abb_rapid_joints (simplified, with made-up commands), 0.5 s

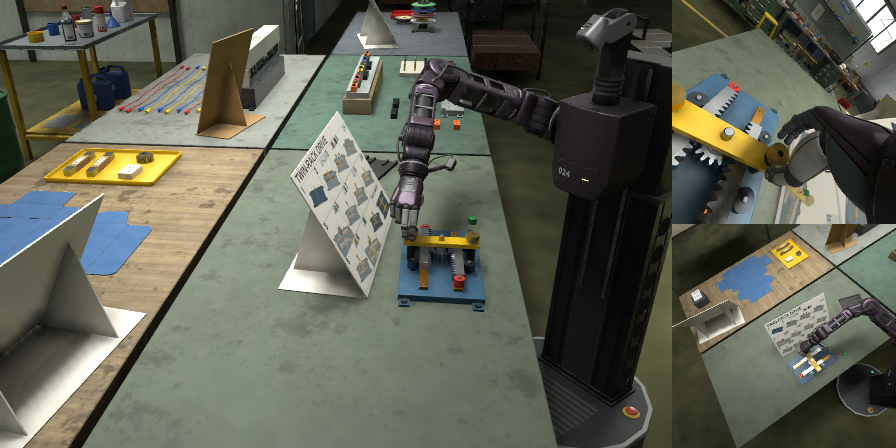R joints 117 29 -126 86 108 -32 13, 602 -57 89, 5 4 -100, 79 61 6, 40, tips 12 13 104, 20 65 105, 6 65 105, -9 34 53, -18 32 48. Torso joints 587. Base. Camera 1407 856 739, -49 -74 -46, -83 56 -2
MoveAbsJ [117.0,29.1,-125.9,85.9,107.6,-31.6,13.0], v10, fine, tool0;
g_MoveTo 40.1;
Set_thumb [12.1,12.7,104.3];
Set_index [19.9,65.5,105.3];
Set_middle [5.7,65.4,105.0];
Set_ring [-8.5,33.9,53.2];
Set_little [-17.6,32.2,48.4];
Set_torso [587.5];
Set_base [0.0,0.0,0.0];

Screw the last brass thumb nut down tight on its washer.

MoveAbsJ [114.1,22.5,-122.5,77.3,111.5,-38.0,10.1], v80, fine, tool0;
g_MoveTo 30.6;
Set_thumb [12.6,13.8,104.4];
Set_middle [5.7,65.4,104.9];
Set_ring [-8.5,33.9,55.2];
Set_little [-17.9,33.1,50.3];
